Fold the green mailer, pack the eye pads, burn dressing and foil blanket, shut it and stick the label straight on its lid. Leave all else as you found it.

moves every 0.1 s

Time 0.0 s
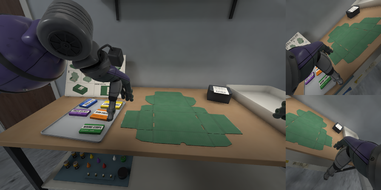C526 R579542291500600500534500594096t515488623i521606624m504606625r487607622e619525218 L483547322500600500466500406096t515512623i521394624m504394625r487393622e405528294 E521525

hold
R500498500 L500498500
R500493500e500500504 L500493500e504501503
R500485499e499497506 L500485499e506499505
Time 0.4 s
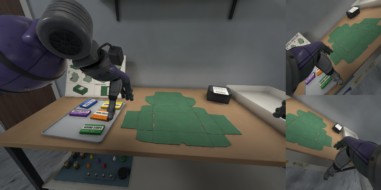C526 R579542292500600500534500594096t515488623i521606624m504606625r487607622e619527219 L483547322500600500466500406096t515512623i521394624m504394625r487393622e406530295 E521525

R500479500e499491506 L500479500e507494505
R500475499e498487506 L500475500e508491504
R499472500501500500500e497483506 L500472500501500500500e507486503
R500475500e497483504 L500475500e505484501
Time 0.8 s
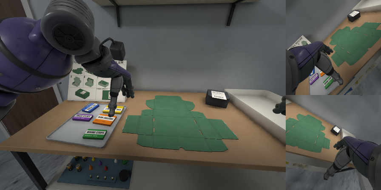C526 R580540293500600501534499594096t515488623i521606624m504606625r487607622e618531224 L484545324500600501466501406096t515512623i521394624m504394625r487393622e409535298 E521525

R500476500e497481503 L500476500e505484501
R500475500e497480502 L500475500e505483501
R500479500e498482501 L500479500e504485500
R500479500e498482501 L500479500e504484500
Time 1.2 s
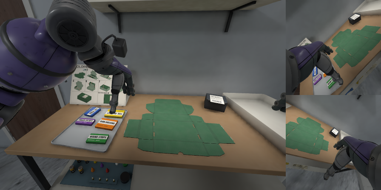C526 R580539295500600501534499594096t515488623i521606624m504606625r487607622e618532226 L484544326500600501466501406096t515512623i521394624m504394625r487393622e412537300 E521525

R500478500e498480501 L500478500e504483500
R500479500e498481501 L500479500e503484499
R500480500e498481500 L500480500e503484499
R500477500e497479500 L500477500e504483499
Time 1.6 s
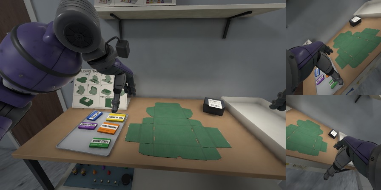C526 R581539297500600501534499594096t515488623i521606624m504606625r487607622e618533229 L485544328500600501466501406096t515512623i521394624m504394625r487393622e414540302 E521525

R500478500e497479499 L500478500e504484499
R500484501e498482498 L500484500e503487498
R500492501499500500500e498489498 L500492501499500500500e502493498
R500498501e499497500 L501498501e504501500
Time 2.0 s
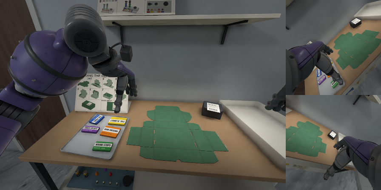C526 R582542300500600500534500594096t515488623i521606624m504606625r487607622e618535230 L486547331500600500466500406096t515512623i521394624m504394625r487393622e416543304 E521525

hold
hold
hold
hold
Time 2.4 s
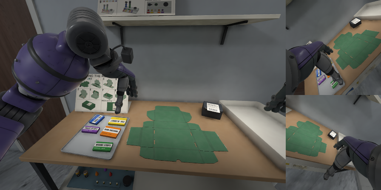C526 R582543300500600500534500594096t515488623i521606624m504606625r487607622e618535231 L486548331500600500466500406096t515512623i521394624m504394625r487393622e417544304 E521525

B501500498
L500500500 B509503489
B521506474
B536510456
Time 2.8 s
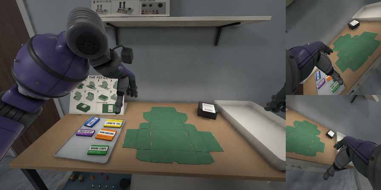C525 R582542300500600501534499594096t515488623i521606624m504606625r487607622e618535232 L486547331500600500466501406096t515512623i521394624m504394625r487393622e417544306 E521525

B548512442
B555513434
B557514431
B553513434
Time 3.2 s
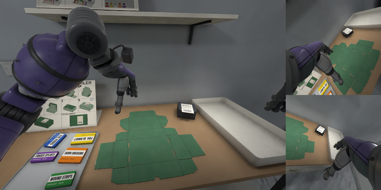C526 R582543300500600500534500594096t515488623i521606624m504606625r487607622e617535230 L486548330500600500466500406096t515512623i521394624m504394625r487393622e415544299 E521525

B547511441
B537509454
B523506471
hold
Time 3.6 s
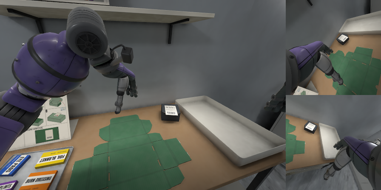C526 R582543300500600500534500594096t515488623i521606624m504606625r487607622e617535229 L486548330500600499466499406096t515512623i521394624m504394625r487393622e417543303 E520525

hold
hold
hold
hold
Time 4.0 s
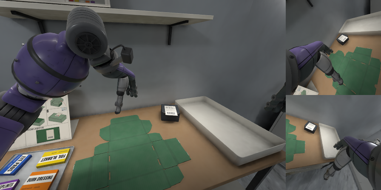C526 R582542300500600500534500594096t515488623i521606624m504606625r487607622e618535231 L486548331500600500466500406096t515512623i521394624m504394625r487393622e417544304 E521525

hold
hold
hold
Lt509495502i500496498m500499500
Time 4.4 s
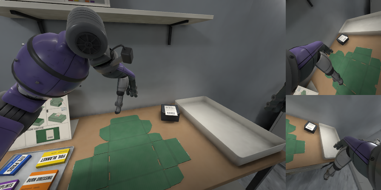C526 R582542300500600500534500594096t515488623i521606624m504606625r487607622e618535231 L486548331500600500466500406096t515512623i521394624m504394625r487393622e417544305 E521525

Lt540471500i502488494m500489498r500496499
Lt559440485i504472483m500473493r498485494
Lt549415465i505464474m500465486r497476489
Lt507411452i504471476m500470483r496473484
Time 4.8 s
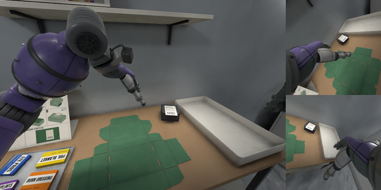C526 R582542300500600500534500594096t515488623i521606624m504606625r487607622e618535231 L486548331500600500466500406065t580443602i525365606m504363616r485374614e417544304 E521525

Lt482438464i502486486
Lt482472483i501497496m500491492r498490491
Lt489492497i500503502m501497498
Lt498499500i499520511m501512508r500504502
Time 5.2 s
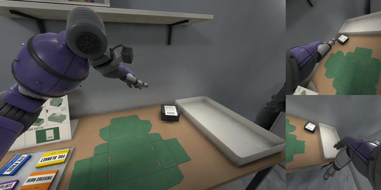C526 R582542300500600500534500594096t515488623i521606624m504606625r487607622e618535231 L486548331500600500466500406028t561399576i526362604m504350606r483360603e417544304 E521525

Lt501502502i498543510m501538514r502524512
Lt504505504i498549502m500555507r503547510
Lt503504503i498536493m500547498r503550500
Lt503503502m500526494r502537491
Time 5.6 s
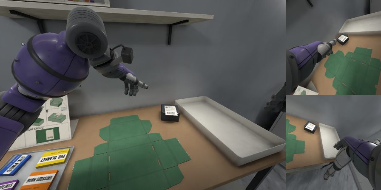C526 R582542300500600500534500594096t515488623i521606624m504606625r487607622e618535231 L486548331500600500466500406000t563403579i523415608m505408615r486412611e417544304 E521525

Li500506497
Lt501501500i500503498m500505497
hold
hold
R498501500500500502500
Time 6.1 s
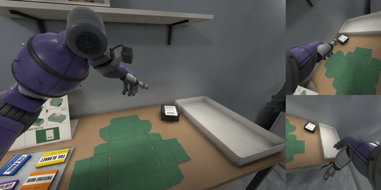C526 R582542300500600500534500594096t515488623i521606624m504606625r487607622e618535231 L486548331500600500466500406000t564404579i523419605m505416611r487422606e417544304 E521525

R494503501500501505500
R491505502501502508500
R487506502501502511500e501502497
R483506502500503515500e502501495
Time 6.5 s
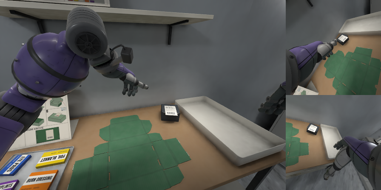C526 R578544301489599501535503593096t515488623i521606624m504606625r487607622e618536230 L486548331500600500466500406000t564404579i523419605m505416611r487422606e417544304 E521525

R479506502500504518500
R476507501499506522500
R474506500498507525500e502507495
R471505500496509529500e502506494
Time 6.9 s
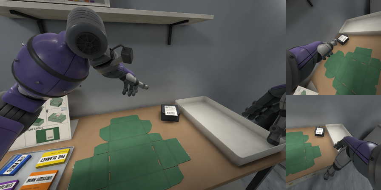C526 R569546301465594501539514591096t515488623i521606624m504606625r487607622e618538229 L486548331500600500466500406000t564404579i523419605m505416611r487422606e417544304 E521525

R469502499495510531500e502508494
R467499498492511534500e502509494
R467496497489513538500e502508492
R468491497486516541500e502509491
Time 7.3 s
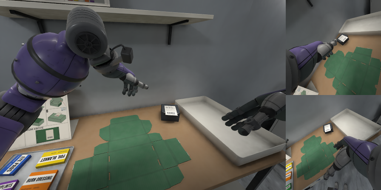C526 R552545300422563502539546580096t515488623i521606624m504606625r487607622e619542226 L486548331500600500466500406000t564404579i523419605m505416611r487422606e417544304 E521525

R471487497482517543500e502510491
R474483498478517545500e502510491
R479480500473518547500e502509490
R486477502469519549500e502509489
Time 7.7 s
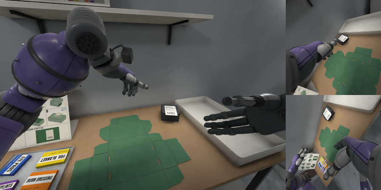C526 R540536300401507514513585551096t515488623i521606624m504606625r487607622e620546223 L486548331500600500466500406000t564404579i523419605m505416611r487422606e417544304 E521525

R493477505464519551500e502510488
R500478509460518551500
R507480512457517552500
R514484515454516555500
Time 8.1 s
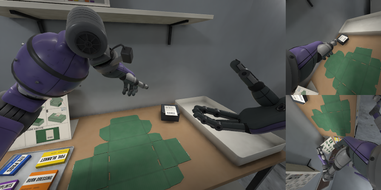C526 R540525305425459551453588501096t515488623i521606624m504606625r487607622e621549218 L486548331500600500466500406000t564404579i523419605m505416611r487422606e417544304 E521525

R519483517454515557500
R521474521459512558500e501501494
R521462523471511553500e500495503
R522459525478513547500e500491508
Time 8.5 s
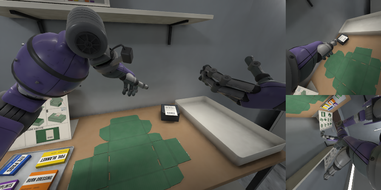C526 R550514314474458587404520480096t515488623i521606624m504606625r487607622e621550216 L486548331500600500466500406000t564404579i523419605m505416611r487422606e417544304 E521525

R523467525479514541500
R523481525477514537500
R522494523474513534500e499488510
R519508520471513531500e498489511
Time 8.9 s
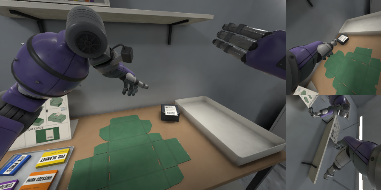C526 R561506325509486599407463503096t515488623i521606624m504606625r487607622e621544220 L486547330500600500466500406000t564404579i523419605m505416611r487422606e417544304 E521525

R515521516468513528500e498488510
R510529509467513525500e498486509
R510532502466513523500e498486508
R515532497467516525500e498487507
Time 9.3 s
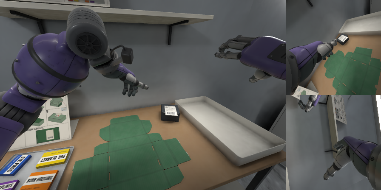C526 R567520330522540589430443543096t515488623i521606624m504606625r487607622e620540224 L486548331500600500466500406000t564404579i523419605m505416611r487422606e417544304 E521525

R520527493470519526500
R522524488472521526500
R519521484475521524500
R516519481477521521500
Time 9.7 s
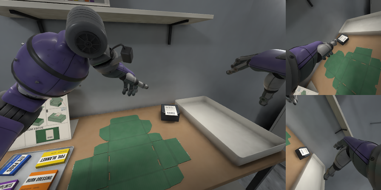C526 R575532324521579558469449580096t515488623i521606624m504606625r487607622e619536225 L486547330500600500466500406000t564404579i523419605m505416611r487422606e417544304 E521525

R513516479479520519500
R511514478480520517500
R508512477482518514500
R506510478484517511500
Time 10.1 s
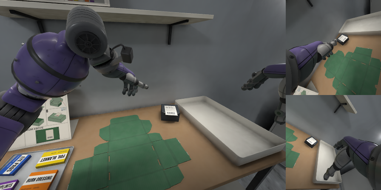C526 R580539314511595528504472596096t515488623i521606624m504606625r487607622e619533226 L486547330500600500466500406000t564404579i523419605m505416611r487422606e417544304 E521525

R505507479486515509500
R505506480487513508500
R504504482489511506500
R503503485491510504500
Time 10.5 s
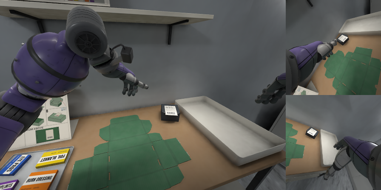C526 R582541304503600509525491596096t515488623i521606624m504606625r487607622e619531227 L486547330500600500466500406000t564404579i523419605m505416611r487422606e417544304 E521525

R502502488493508503500
R502502491495505502500
R501501495497503501500
hold
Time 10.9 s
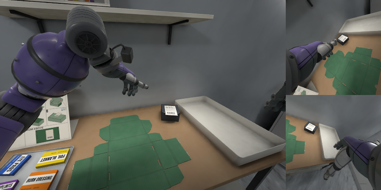C526 R582542300500600501533499594096t515488623i521606624m504606625r487607622e618530227 L486547330500600500466500406000t564404579i523419605m505416611r487422606e417544304 E521525

R500500499
hold
hold
hold
E495510
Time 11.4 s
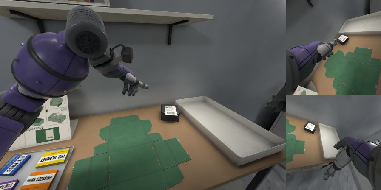C526 R582542300500600501534499594096t515488623i521606624m504606625r487607622e618530227 L486547330500600500466500406000t564404579i523419605m505416611r487422606e417544304 E521525

E483532
E471557
E465568
E472555
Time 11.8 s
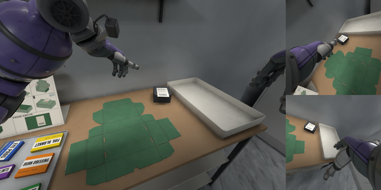C536 R575538307500600501525499597096t515488623i521606624m504606625r487607622e618525238 L477543329500600500475500403000t564404579i523419605m505416611r487422606e410539297 E515535

hold
hold
hold
hold
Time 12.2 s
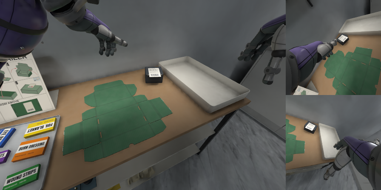C542 R570535312500600501520499598096t515488623i521606624m504606625r487607622e617523246 L471540329500600500480500402000t564404579i523419605m505416611r487422606e406536293 E512542

hold
hold
R490509500500492501500t500501500i500499500m500499500r500499500 L493515515503496500500e489500491
R481519500501484501500t500506501i500494501m500493500r500493500 L487530530506491501500e482506486
R476524499502480501500t500506501i500493501m500499500 L482539538507489501500
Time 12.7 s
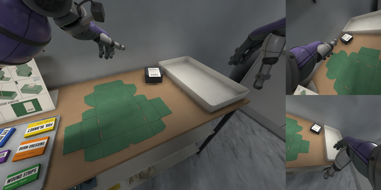C542 R566539313499600501509499600096t515490623i521603625m504605625r488605622e617525245 L468546335499600504486503401000t564404579i523419605m505416611r487422606e403537290 E512542

R476524499502480502500t500511503i500493502m500494500r500492500 L483539539508489501500
R477523499502481502500t500504500i500498500m500498500r500499500 L483537538508489501500
R477524500502481502500t500503500i500497500m500495500r500497500e501511498 L483537537508489501500
R476524500502480502500t500499500i500501500m500499500 L483538538508489500500
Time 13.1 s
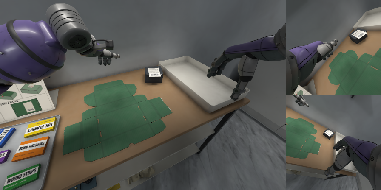C542 R555550312497600504477496597085t515498625i521596626m504599625r488598622e618530244 L460563352496599515503515401000t564404579i523419605m505416611r487422606e400544287 E512542

R476524499502480502500t500512501i500493501m500494500 L483539539509489501500
R477523499502480502500t500500499i500499500m500498500 L484538538509489501500
R478523499502481502500t500503500i500498500 L484538537508489501500
R477524499502480502500t500511500i500494500m500495500 L483539538508489501500
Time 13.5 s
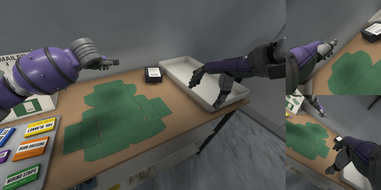C542 R545560312493600505451492587079t515501625i521594626m504596625r488597622e618536245 L453579369492597524518525405000t564404579i523419605m505416611r487422606e402552287 E512542

R476524500502480502500t500497499i500502499m500499500 L483539539508489501500
R477523500502481502500 L484538538508489501500
R477524500502480502500m500503500 L484539538508489501500
R477524499502480502500i500502500 L485538538508490501500
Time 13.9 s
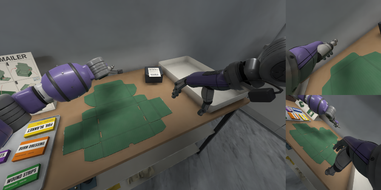C542 R536569312489599505428489569082t515499624i521596625m504596625r488597622e616543248 L446594384487594532532535412000t564404579i523419605m505416611r487422606e409559289 E512542

R477524499502481501500t500498500m500501500e492512511 L486538538507492501500
R476524499502481501500 L488539540505494501500
R477523500502481502500 L491537540504496501500
R478521499502482502500 L494533537
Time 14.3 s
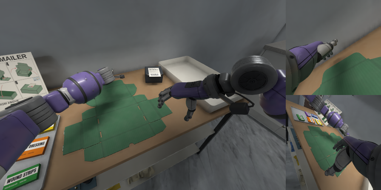C542 R526579311486599504413486546083t515498624i521596626m504596625r488597622e611548253 L441609401483592536539540417000t564404579i523419605m505416611r487422606e422565294 E512542

R480519498502485502500 L496529532
R479519495503487503500 L497524526
R473524490505486505500 L499514515
R466528484507487506500
